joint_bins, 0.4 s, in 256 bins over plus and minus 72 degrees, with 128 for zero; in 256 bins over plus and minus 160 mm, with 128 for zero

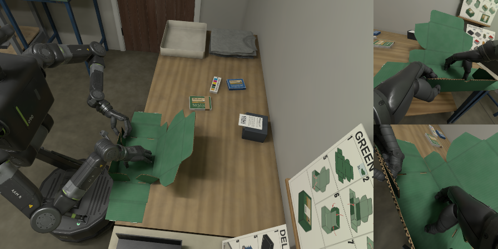R joints 39 24 -46 109 32 -78 18, 467 -43 817, 1 0 -100, 81 58 1, 80, tips 15 -1 124, 21 93 126, 4 95 125, -13 95 122, -27 95 107. L joints 39 57 -79 134 163 45 -49, 377 65 847, 23 -75 -62, -97 -18 -14, 2, tips 15 -40 121, 20 -57 123, 4 -58 123, -12 -61 121, -28 -63 109. Torso joints 264. Base. Camera 701 -601 1822, -2 62 -78, 100 9 4

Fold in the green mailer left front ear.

128 128 128 128 128 128 128 170 128 125 127 128 129 127 128 128 127 128 128 128 128 128 128 128 128 128 128 128 128 128 0 126 133 133 128 130 129 128 131 128 128 134 128 128 133 128 128 128 128 128
